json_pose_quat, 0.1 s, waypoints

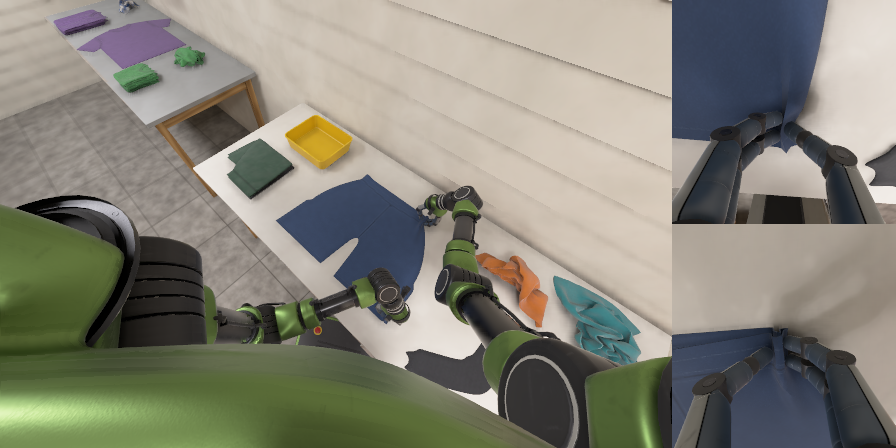R 654 -258 817, 0 0 -100, -50 -87 0, 12, tips 0 -21 144, 12 8 147, -12 8 147. L 235 -140 819, 0 0 -100, -50 -87 0, 2, tips 0 9 146, 12 -10 147, -12 -11 147. Base. Camera 95 14 1665, 47 11 -88, 22 -97 0
{"right": {"position": [0.654, -0.258, 0.817], "rotation": [0.001, -0.966, 0.260, -0.001], "gripper": 0.012, "thumb": [0.000, -0.021, 0.144], "index": [0.012, 0.008, 0.147], "middle": [-0.012, 0.008, 0.147]}, "left": {"position": [0.235, -0.140, 0.819], "rotation": [0.001, 0.966, -0.257, 0.003], "gripper": 0.002, "thumb": [0.000, 0.009, 0.146], "index": [0.012, -0.010, 0.147], "middle": [-0.012, -0.011, 0.147]}, "base": [0.000, 0.000, 0.000]}

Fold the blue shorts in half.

{"right": {"position": [0.654, -0.257, 0.814], "rotation": [0.000, -0.966, 0.257, -0.002], "gripper": 0.008, "thumb": [0.000, -0.023, 0.145], "index": [0.012, 0.002, 0.147], "middle": [-0.012, 0.001, 0.147]}, "left": {"position": [0.235, -0.140, 0.815], "rotation": [-0.004, 0.966, -0.259, 0.000], "gripper": 0.000, "thumb": [0.000, 0.002, 0.143], "index": [0.012, -0.006, 0.145], "middle": [-0.012, -0.005, 0.145]}, "base": [0.000, 0.000, 0.001]}
